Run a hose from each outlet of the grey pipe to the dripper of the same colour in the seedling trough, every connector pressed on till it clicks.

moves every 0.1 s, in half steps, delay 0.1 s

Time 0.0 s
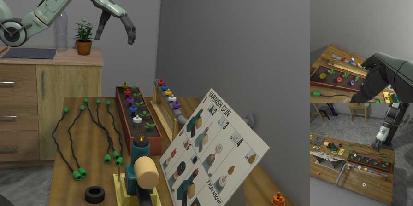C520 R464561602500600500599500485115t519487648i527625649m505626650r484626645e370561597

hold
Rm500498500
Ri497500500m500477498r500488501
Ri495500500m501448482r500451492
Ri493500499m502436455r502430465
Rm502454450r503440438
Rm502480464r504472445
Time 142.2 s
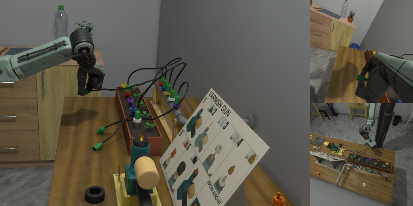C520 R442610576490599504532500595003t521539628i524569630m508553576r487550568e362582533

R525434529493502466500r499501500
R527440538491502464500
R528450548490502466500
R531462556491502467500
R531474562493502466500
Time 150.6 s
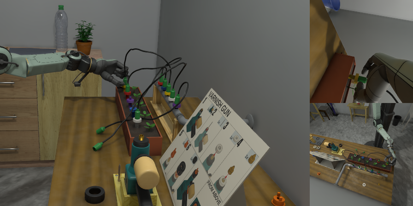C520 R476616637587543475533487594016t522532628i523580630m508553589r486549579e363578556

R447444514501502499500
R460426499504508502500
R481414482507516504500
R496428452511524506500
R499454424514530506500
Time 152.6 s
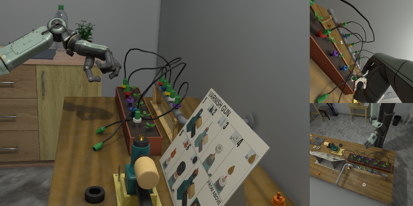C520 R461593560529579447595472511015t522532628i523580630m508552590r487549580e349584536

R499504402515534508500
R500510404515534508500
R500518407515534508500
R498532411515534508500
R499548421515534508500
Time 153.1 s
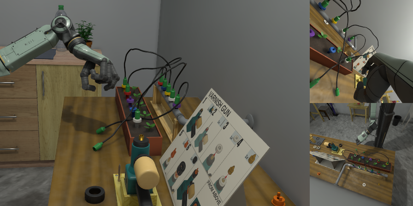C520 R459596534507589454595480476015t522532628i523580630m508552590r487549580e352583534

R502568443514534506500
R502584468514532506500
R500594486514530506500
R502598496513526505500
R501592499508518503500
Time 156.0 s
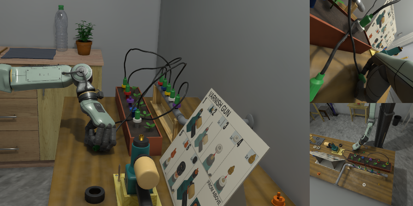C520 R460641519484595474578496438010t522535628i523576630m508552590r487549580e358583533

Rt500502500i501495500
Rt500502500i501495500
Rt500500499i500498499
Rt501507496i501493496m500500497r500500497
Rt502513494i502489493m500499496
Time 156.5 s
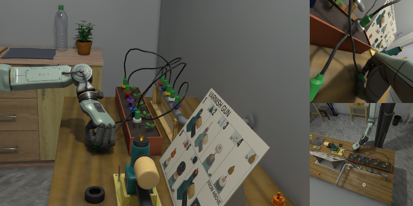C520 R460641519484595474578496438005t522537629i524571631m508552590r487549580e358583533

Rt502514494i503487493r500500496
Rt502515494i503486493m500500496r500500497
Rm500500496r500500497
Rm500500496r500500497
Ri501485492m500500496r500501497
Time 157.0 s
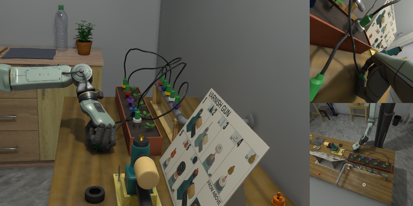C520 R460641519484595474578496438002t522540627i527570630m508552583r487549574e358583533

hold
Rm500500496r500501497
hold
Rm500501498r500501497
R500498500
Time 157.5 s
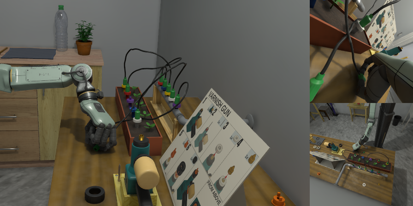C520 R460641519484595474578496438002t522540627i529569630m508552578r487550570e358583533

R500494500m500502499r500501498
R500490500
R500480500
R500468500
R501458504504504496500t504514494m500500499
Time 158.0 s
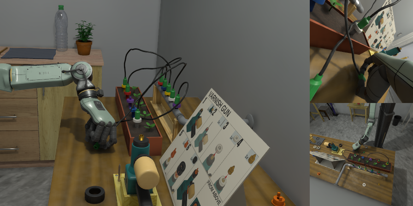C520 R460639519484595474578496438003t522540628i529569630m508554576r487551567e358583533

R505448509507508487500
R508442512512510481500
R508446514516512476500
R508450514516512474500
R511452517518512472500
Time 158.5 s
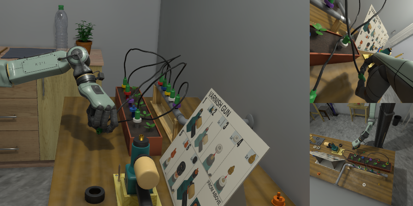C520 R462625522496599484573492432003t522540628i529569630m508554575r487551567e356583533

R511456520518514472500t505514493
R512458522518514472500
R513458523518514472500
R515462524518514475500
R516468529518512475500
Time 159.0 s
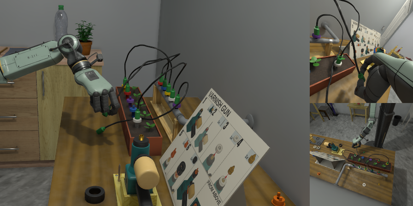C520 R467612528522598499560486421003t524540628i529569630m508554575r487551567e351583532

R517470533518512472500
R519476535518514472500
R520482536518514472500
R522488537518512472500
R521494540516512474500
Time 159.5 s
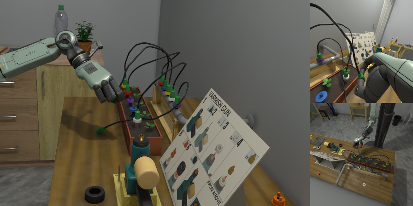C520 R473604538547588511545486412003t525540628i529569630m508554575r487551567e350584533

R521498540516512474500
R521500540518512472500
R521502540518514472500
R521504540518514472500
R521506540518512472500
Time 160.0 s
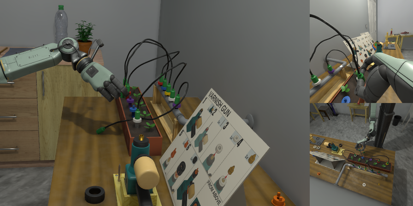C520 R480603549570570516531491405003t525540628i529569630m508554575r487551567e351584534

R521510540518512472500t504514494i499485491
R524516540516512476500
R526526542512508483500i496484490
R522532532507504490500t503515494i492485490
R515532516
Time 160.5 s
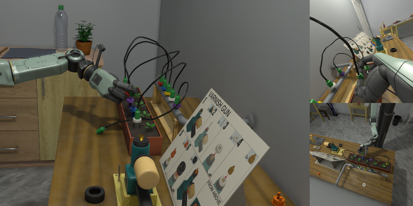C520 R488606561586549516519499402002t525539628i535568630m508554575r487551567e356583539

R507520504
R501508499500500500500t503515493i500486492
hold
R500500500
hold
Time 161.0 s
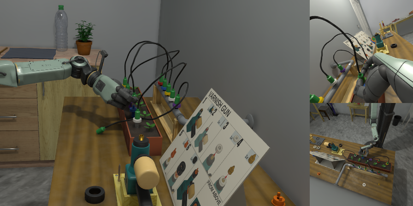C520 R490611563587547516518500402003t527539628i526569630m508554575r487551567e359582540

hold
hold
hold
hold
R500502500496500504500
R497504500487500510500
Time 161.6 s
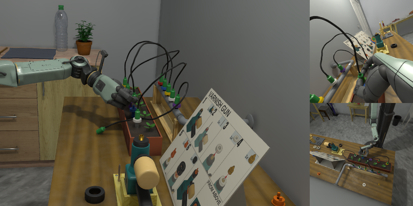C520 R490611563586548516518500402003t527539628i526569630m508554575r487551567e359582540

R497506500481500512500
R499508501480500514500
R499508501486500511500
R499510499
R499512499499500501500
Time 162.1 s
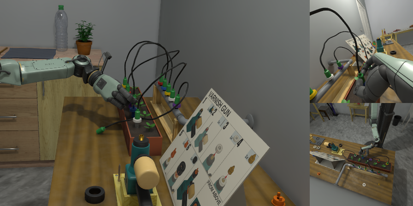C520 R489613563581558508519488403003t527539628i526569630m508554575r487551567e361581542

R500512500
R500510500
R500510500
R500512500t500515494
R500514500
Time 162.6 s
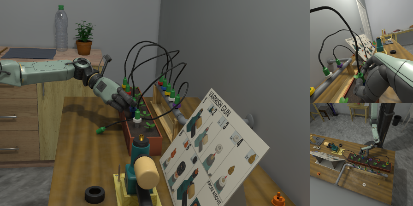C520 R489616562581558508519487403003t528539628i526569630m508554575r487551567e362581542

R500518500
R500520500
R499524499
R499526499
R499530499t496514493
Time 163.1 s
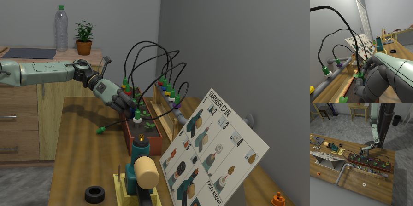C520 R489617562581558508519487403003t528540628i526570630m508554575r487551567e362581543

R501528499
R499530499
R499534499
R503502500500500500500
R503502500
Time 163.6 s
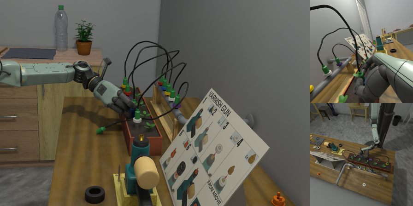C520 R490618563581557508519488403003t528540627i526570629m508554575r487551567e363581543

hold
hold
hold
hold
R503504500
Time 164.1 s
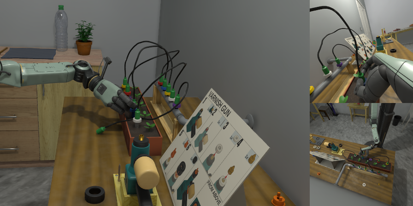C520 R490618563582557508518488402003t526540627i526570629m508554575r487551567e362581543

hold
R503502500
hold
hold
R500500500500500500500
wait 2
